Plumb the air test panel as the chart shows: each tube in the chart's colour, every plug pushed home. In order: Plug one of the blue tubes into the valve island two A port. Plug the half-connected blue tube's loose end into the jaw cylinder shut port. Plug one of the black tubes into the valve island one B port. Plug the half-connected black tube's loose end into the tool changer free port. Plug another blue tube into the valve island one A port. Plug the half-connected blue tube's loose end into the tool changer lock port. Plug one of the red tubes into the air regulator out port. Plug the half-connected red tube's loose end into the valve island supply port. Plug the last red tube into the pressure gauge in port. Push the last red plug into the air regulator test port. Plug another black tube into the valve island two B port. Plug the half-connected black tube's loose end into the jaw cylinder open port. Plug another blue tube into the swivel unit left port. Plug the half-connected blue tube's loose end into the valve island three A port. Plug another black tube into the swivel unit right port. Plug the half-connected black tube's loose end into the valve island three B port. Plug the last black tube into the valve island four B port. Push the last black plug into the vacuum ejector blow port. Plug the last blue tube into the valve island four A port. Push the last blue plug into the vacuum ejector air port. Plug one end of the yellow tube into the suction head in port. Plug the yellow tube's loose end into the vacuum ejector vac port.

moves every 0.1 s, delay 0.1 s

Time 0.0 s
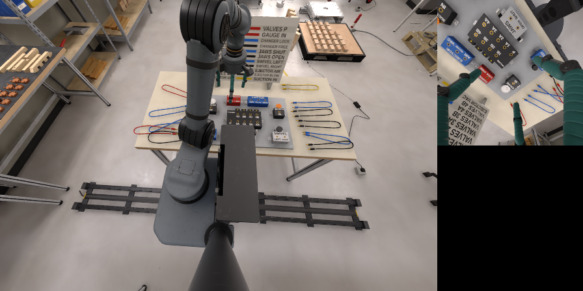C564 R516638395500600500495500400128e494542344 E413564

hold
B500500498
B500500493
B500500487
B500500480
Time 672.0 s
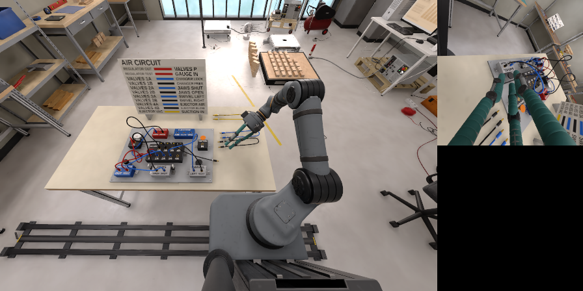C557 R514659357428552455456415471024e570577351 E500557

R501498500502483501500
R501501499503481502500
R501502499503481502500
R501502498503481501500
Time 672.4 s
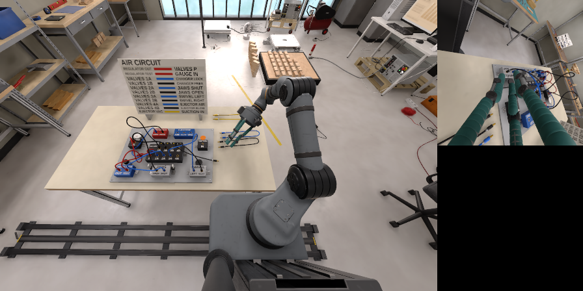C557 R514657356441554439468416456024e563580357 E500557

R501502498504481501500
R501503498504482501500
R501502498503482501500
R501502498503481501500
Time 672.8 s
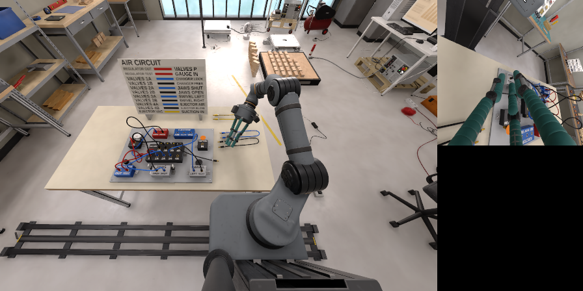C557 R515657356457556430481418446024e556582360 E500557

R501502499504481501500
R501502498504481501500
R501502497503482500500
R501502498503482500500
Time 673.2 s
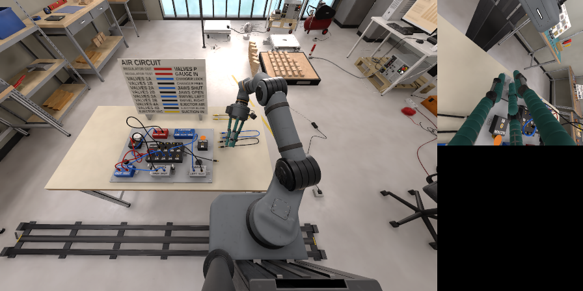C557 R516658355477560423499421438024e546584363 E500557

R501502498504481501500
R501502498504481501500
R502502497504481501500
R502501498504481501500
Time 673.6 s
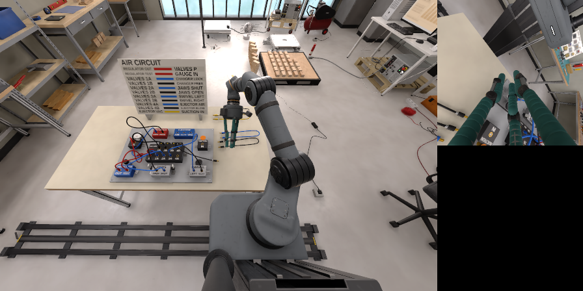C557 R516659354497564423517425436024e536583363 E500557

R501501498503481500500
R501502497503482500500
R501502497504482501500
R502502498504481501500e485496487
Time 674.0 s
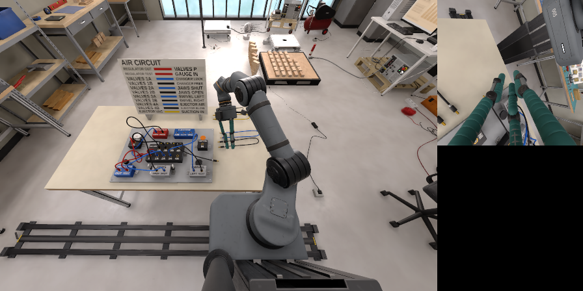C557 R517660353520569430538429441024e526580358 E500557

R502502498504481501500
R502502498504482501500
R501501497503482501500
R502501497503482500500
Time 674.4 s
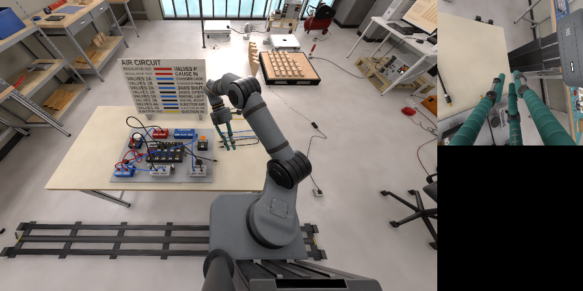C557 R517661352535573441553433448024e521578354 E500557

R502501497504481500500
R502502497504481501500
R502502497504482501500
R502501498504482501500
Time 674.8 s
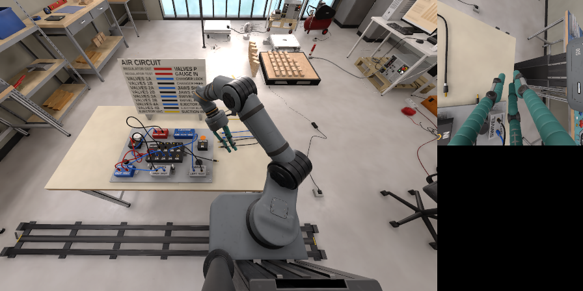C557 R518661351550576459568436464024e516573344 E500557

R502501498503482501500
R502501497503482501500
R502502497504482501500
R502502497504482501500e501493477
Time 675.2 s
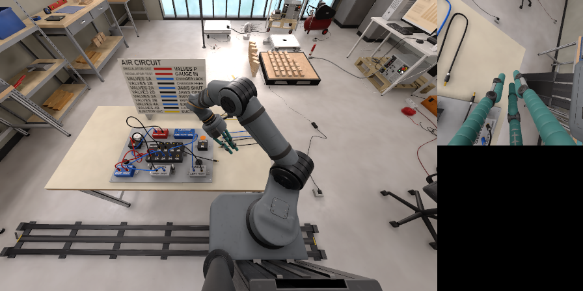C557 R519662350557579476576439478024e515570338 E500557

R502504497503482501500
R502510498503485501500
R502519498502489501500
R501530499501493500500
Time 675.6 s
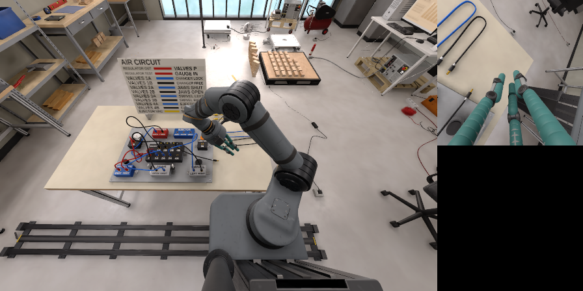C557 R520665349559580497580441497024e514568328 E500557

R500538500501496500500
R500541500
R500540500
R500534500
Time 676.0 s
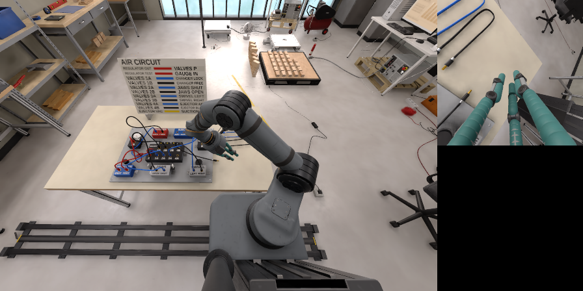C557 R520679349560580501580440500024e510575329 E500557

R500527500e497522501
R499518500
R500511500
R500505500
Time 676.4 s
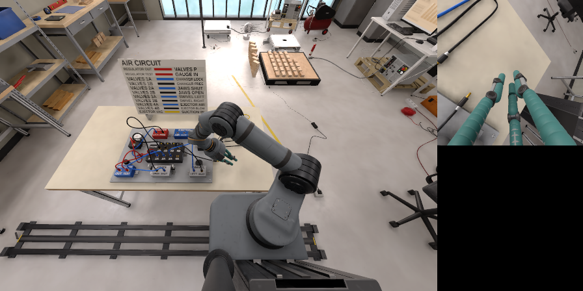C557 R520693349560580501580440500024e507586330 E500557

hold
hold
R497500500
R493500500
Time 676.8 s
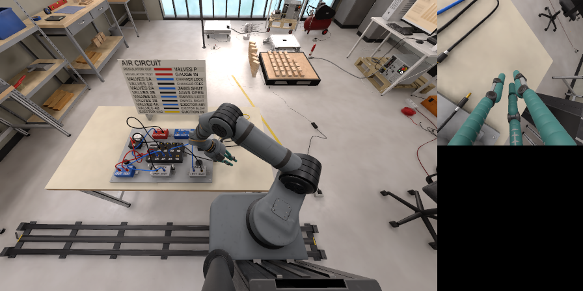C557 R520694349559580501580441500024e507587331 E500557

R486500500
R481500501
R476500500
R472500500
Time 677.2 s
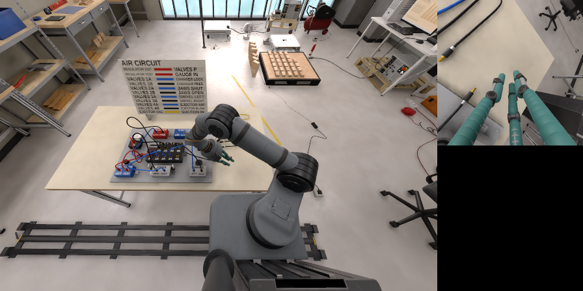C557 R515694349559580501580441500024e503588331 E500557

R471500500
R471500500
R474500500
R479501500e488508499
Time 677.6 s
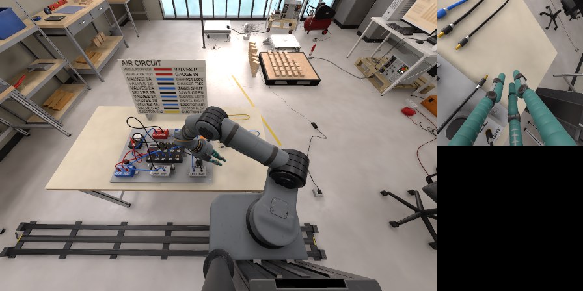C557 R503694349559580501580441500024e495591331 E500557

R486501500e492506499
R491500500e496504499
Re499501499
hold
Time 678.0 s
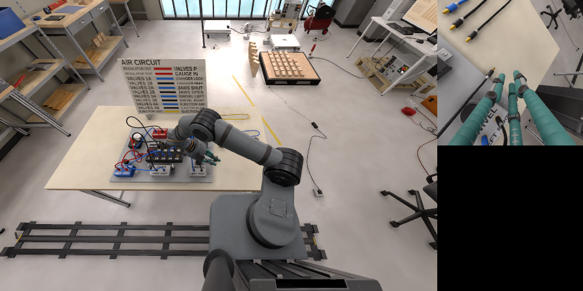C557 R496693348559580501580441500024e491593331 E500557

hold
hold
hold
R499501503500499499500
R499502506500499498500
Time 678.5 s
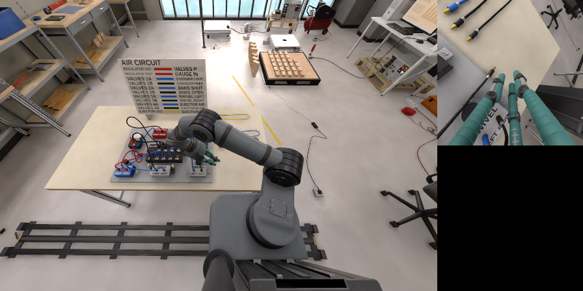C557 R495693348559581501581441500024e491593331 E500557

R499503510500498496500
R499504513500497494500
R498506515500496493500
R497508515501496493500
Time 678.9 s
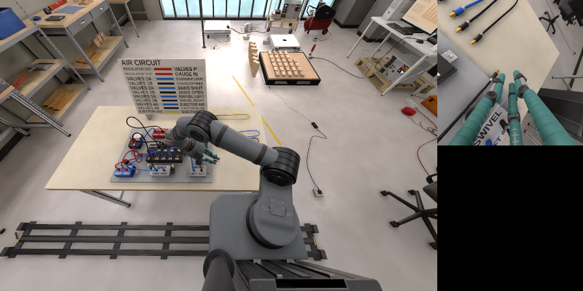C557 R495695353565576503576435503024e485599334 E500557

R497510511501497495500
R498511507500498497500
R498512504500499498500
R497512501
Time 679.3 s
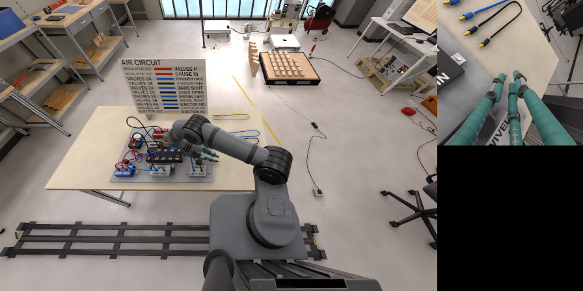C557 R494699357569572506572430506024e481604335 E500557

R497509500501500500500
R499506500
hold
hold
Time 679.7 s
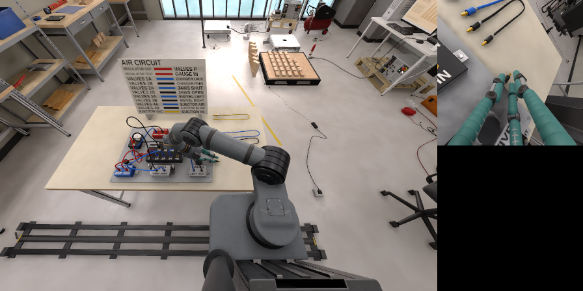C557 R493703358570571506571430506024e479608336 E500557

hold
R500501500500502498500
R501503500500503496500
R501506500500505493500
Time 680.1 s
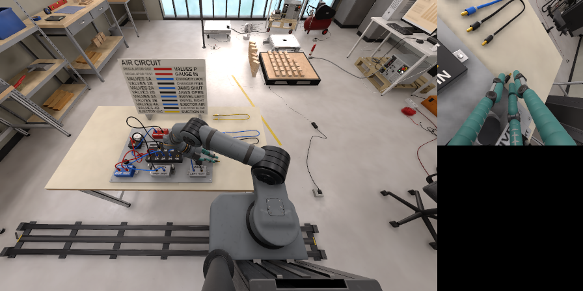C557 R493703358570571505571429504024e478610336 E500557

R501507499500507492500
R500508499500506494500
R500507499501503496500
R501505499
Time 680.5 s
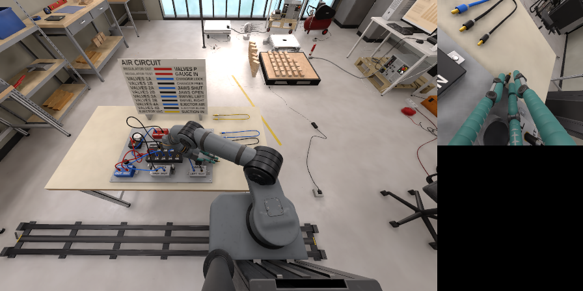C557 R493706358576565499565424499024e474616338 E500557

R500503500500500499500
R500503501
R500502501500500499500
R500502502501500499476
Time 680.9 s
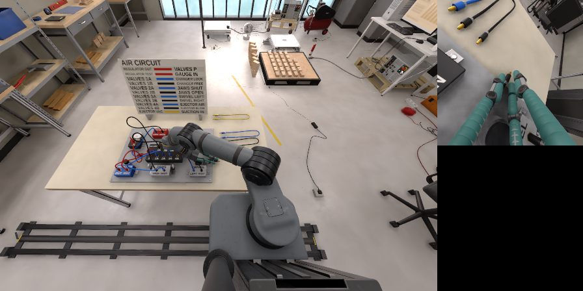C557 R493707358577564498563423499024e473619339 E500557

hold
hold
hold
hold
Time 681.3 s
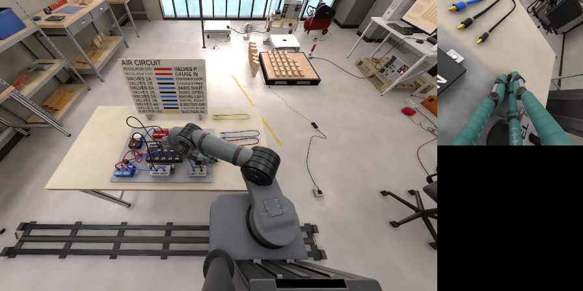C557 R493707358577563498563423498017e473619339 E500557

hold
hold
hold
hold
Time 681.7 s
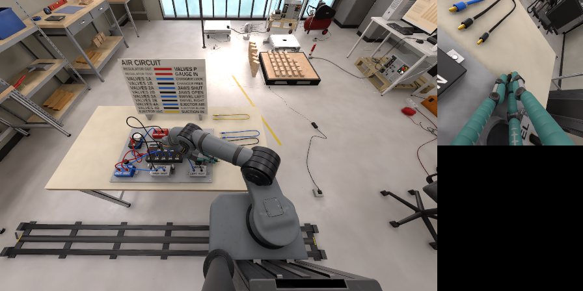C557 R493707358577563499563423498015e473619338 E500557

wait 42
R501497499
R501493499
R502487500
R502481500
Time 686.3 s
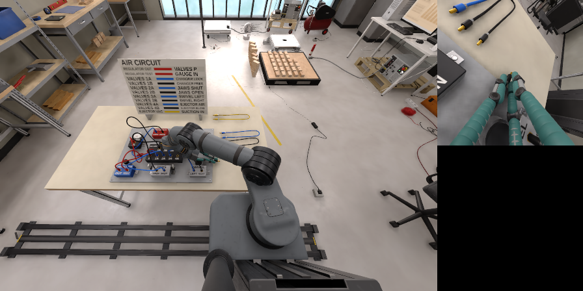C557 R493706358577564499564423498015e473617338 E500557

R502477500
R502477500e505484499
R501482500
R500489500
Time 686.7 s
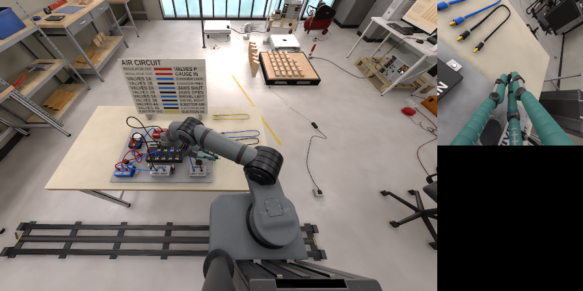C557 R494697358577563499563423498015e475610338 E500557

R500495499
hold
hold
hold
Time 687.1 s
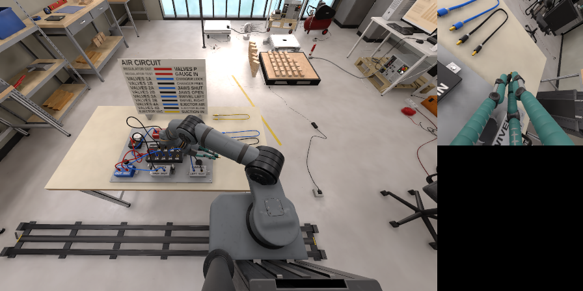C557 R494694357578563499563422498015e476607338 E500557

hold
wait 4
R503500502500500501500
R508499503500500503500
R515498506500500506500
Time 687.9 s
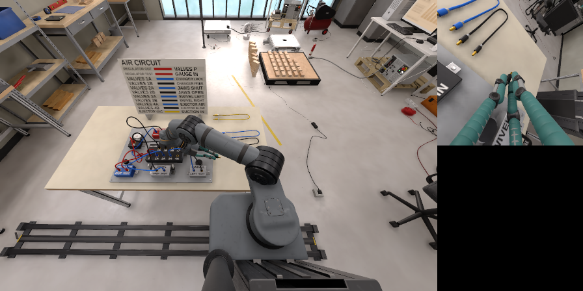C557 R495694358577564499564423498015e478606339 E500557

R520498508500500508500
R522495512500500510500
R520491517500500511500
R514486522500501512500
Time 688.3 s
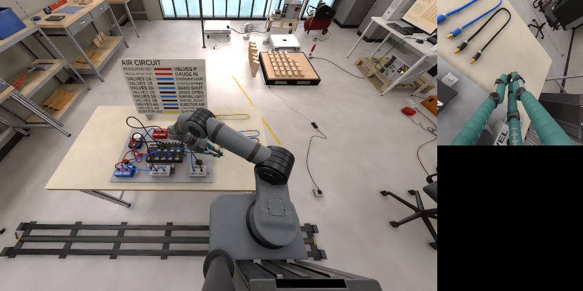C557 R502692361570572500572430498015e487599340 E500557

R508482526500501512500
R502479530500500512500
R499477532500500512500
R496476532500500511500e523484510
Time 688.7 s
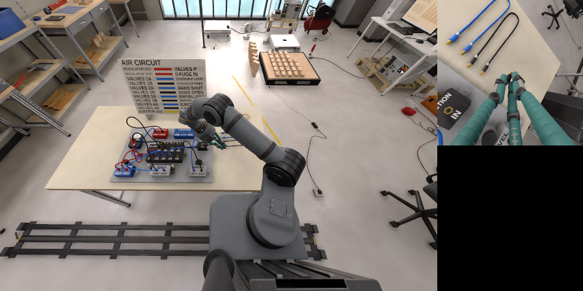C557 R506685372555583499583445498015e502587345 E500557

R494476529500500511500e521486508
R489476526501500511500e516487506
R484476523501500511500
R479475520501500510500
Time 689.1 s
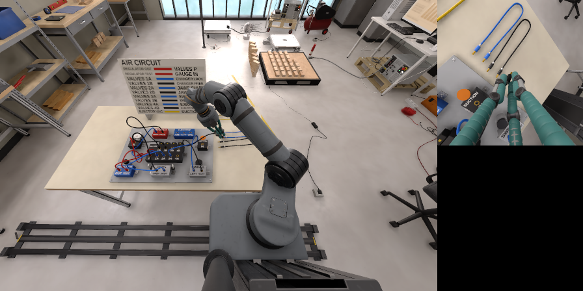C557 R503674385540592499592460498015e510580348 E500557

R476475517501500509500
R475475510500500508500
R475475504500500506500
R476475496500500504500
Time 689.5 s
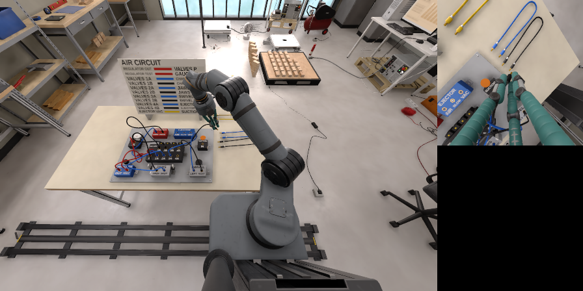C557 R493663392527596499596473497015e511576350 E500557

R476476488500500502500
R478478485
R481482486
R486487490
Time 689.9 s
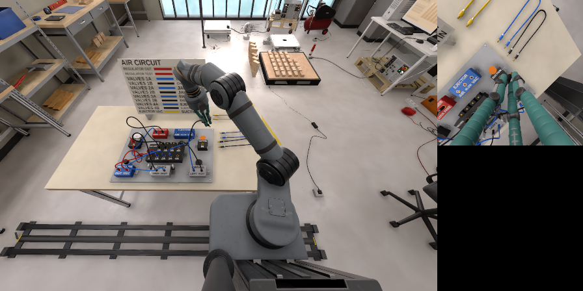C557 R482652388523597500597477497015e506570346 E500557

R492493494
R497497497
hold
hold
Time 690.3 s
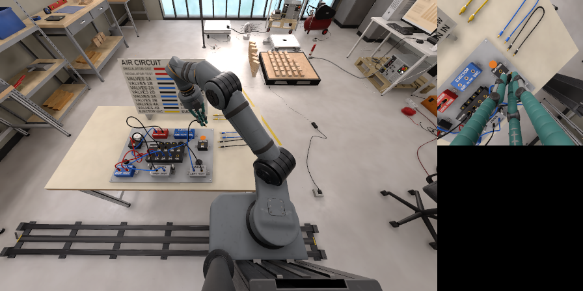C557 R479649385524597500597476497015e504569345 E500557

hold
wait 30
R497501503500501502500
R494503508501502505500
R490507514501504508500
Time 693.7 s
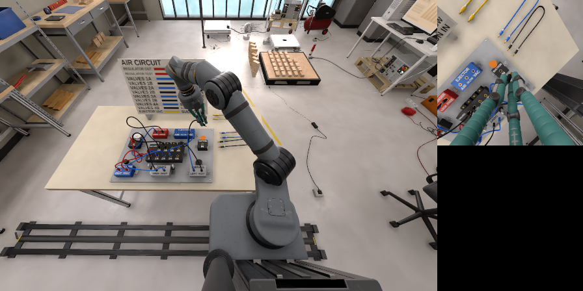C557 R479649385523597499597477497015e504570345 E500557

R486511519501506511500
R481514523501507515500
R477515525502507517500e514518513
R474514522503508517500
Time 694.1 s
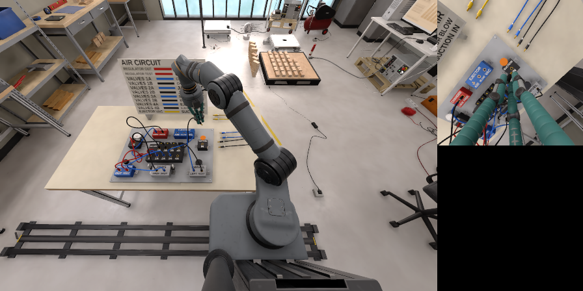C557 R473653393508600499599492489015e506574350 E500557

R470514517503508517500
R465514511504508517500
R463514507504508516500
R466512504504507514500
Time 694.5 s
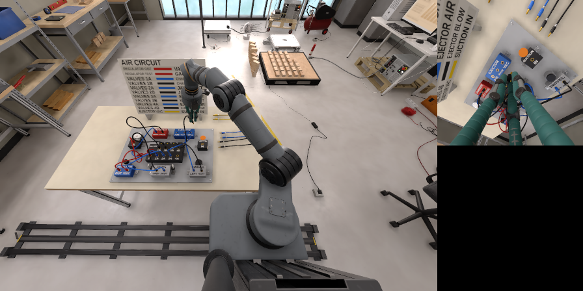C557 R458661400482598504595519476015e510583353 E500557

R471510503503506513500
R480507503503504510500
R488504502502503506500
R493501500
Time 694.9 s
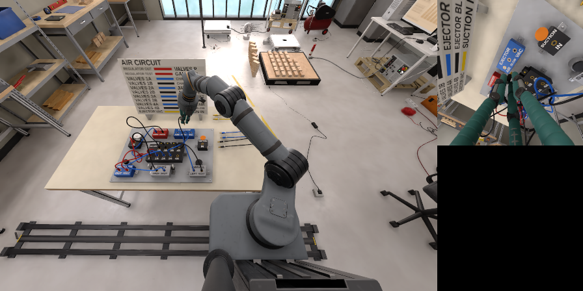C557 R448665402468594510590533471015e511586352 E500557

R497501499500500501500
hold
hold
hold
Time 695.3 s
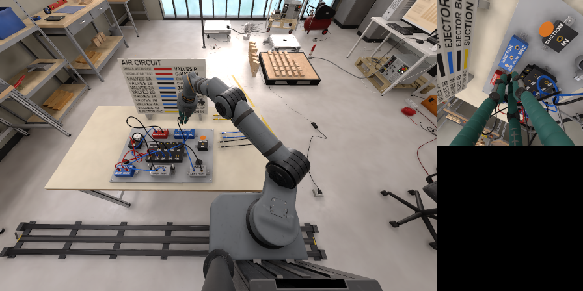C557 R446665402466593511589536470015e511587351 E500557

hold
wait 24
R501500500 B500501500
R503500500 B500503500
R504500500 B500504500
